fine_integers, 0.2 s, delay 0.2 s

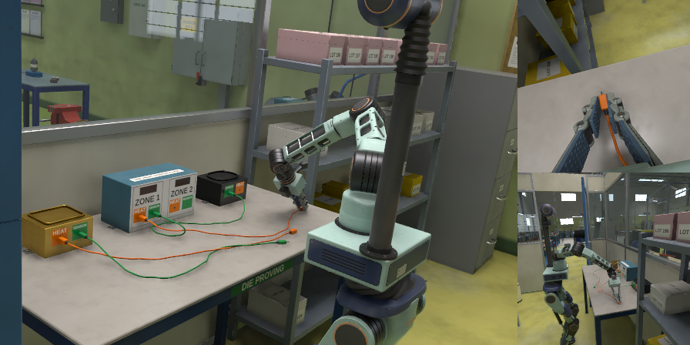R 492 -446 844, 1 -70 -71, -100 -2 0, 13. Base. Camera -567 1318 1515, 56 -78 -27, -79 -61 11
49194,-44614,84448,17874,-17429,7290,1349,0,0,0

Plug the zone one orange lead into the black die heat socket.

49505,-44274,86149,18436,-16982,7521,0,-7,1,0
